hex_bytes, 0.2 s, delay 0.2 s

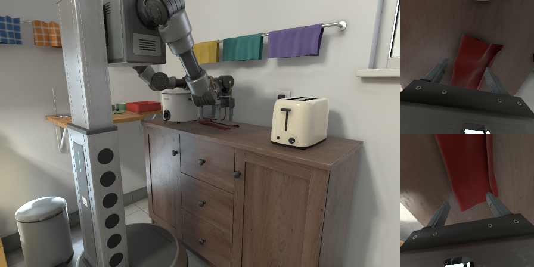R 136 229 1321, 0 100 0, 78 0 63, 84. L 43 229 1441, 0 100 0, 77 0 63, 84. Base. Camera 1080, 0 23 97, 100 1 0

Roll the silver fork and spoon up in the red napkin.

8037F48418038008143CB7F580B83E8037FD82D3C0800800800
